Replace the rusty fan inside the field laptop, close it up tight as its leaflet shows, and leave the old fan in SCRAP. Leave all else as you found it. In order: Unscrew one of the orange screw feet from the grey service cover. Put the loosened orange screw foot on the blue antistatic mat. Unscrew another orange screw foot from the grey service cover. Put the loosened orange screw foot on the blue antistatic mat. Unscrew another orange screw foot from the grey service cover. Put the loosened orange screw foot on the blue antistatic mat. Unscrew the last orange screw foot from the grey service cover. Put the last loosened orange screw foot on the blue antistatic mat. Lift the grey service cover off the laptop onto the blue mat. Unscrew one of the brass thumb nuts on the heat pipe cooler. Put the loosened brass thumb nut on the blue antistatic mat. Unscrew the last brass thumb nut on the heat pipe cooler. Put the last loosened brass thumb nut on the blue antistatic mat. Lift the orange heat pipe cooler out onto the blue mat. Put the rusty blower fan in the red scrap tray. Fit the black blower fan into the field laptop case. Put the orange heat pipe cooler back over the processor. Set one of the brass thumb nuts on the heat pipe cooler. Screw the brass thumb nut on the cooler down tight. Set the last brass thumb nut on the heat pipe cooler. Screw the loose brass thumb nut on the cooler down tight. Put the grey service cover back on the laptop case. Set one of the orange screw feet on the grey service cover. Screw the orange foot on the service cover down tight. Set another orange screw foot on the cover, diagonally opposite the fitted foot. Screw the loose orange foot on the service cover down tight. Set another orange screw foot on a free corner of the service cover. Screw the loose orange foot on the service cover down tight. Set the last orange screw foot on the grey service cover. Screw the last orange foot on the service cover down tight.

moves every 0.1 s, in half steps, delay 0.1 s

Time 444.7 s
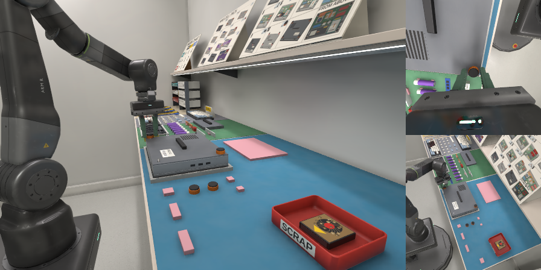C514 R449552449500600500426500432031e401449383

R501500498500380500500
R501500498500380500500
R498500499500378500500
R498498499500378500500
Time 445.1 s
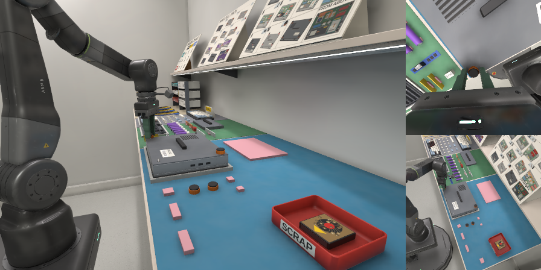C514 R449552449500600500506500400031e401449383

R501498498500378500500
R501500498500386500500
R501500498500428500500
R500500500500472500500
